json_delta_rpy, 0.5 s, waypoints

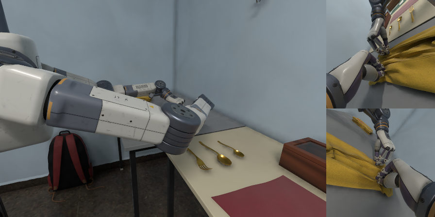R 715 -22 804, 18 32 -93, 46 81 36, 0, tips 13 42 125, 22 48 125, 3 52 126, -13 47 122, -28 49 109. L 737 63 804, 17 -30 -94, -20 92 -34, 0, tips 13 -39 125, 21 -50 126, 4 -50 126, -12 -47 122, -27 -49 110. Camera 144 -613 1142, 54 78 -31, 82 -57 0

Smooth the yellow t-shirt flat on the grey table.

{"right": {"position": {"x": -4.5, "y": -14.5, "z": 7.8}, "rotation": {"roll": -4.0, "pitch": 1.9, "yaw": -0.8}, "thumb": {"thumb_x": 6.3, "thumb_y": 32.8, "thumb_z": -15.9}, "index": {"index_x": -3.8, "index_y": -16.9, "index_z": -8.1}, "middle": {"middle_x": 1.3, "middle_y": -11.3, "middle_z": -5.7}, "ring": {"ring_x": 0.0, "ring_y": -0.1, "ring_z": 0.0}, "little": {"little_x": 0.1, "little_y": 0.8, "little_z": -0.1}}, "left": {"position": {"x": 3.9, "y": 15.9, "z": 7.5}, "rotation": {"roll": 3.8, "pitch": 0.2, "yaw": 0.1}, "thumb": {"thumb_x": 5.2, "thumb_y": -31.8, "thumb_z": -15.3}, "index": {"index_x": -1.8, "index_y": 18.9, "index_z": -9.0}, "middle": {"middle_x": 1.5, "middle_y": 9.1, "middle_z": -5.0}, "ring": {"ring_x": 0.0, "ring_y": -0.7, "ring_z": 0.0}, "little": {"little_x": 0.0, "little_y": -0.4, "little_z": 0.0}}}
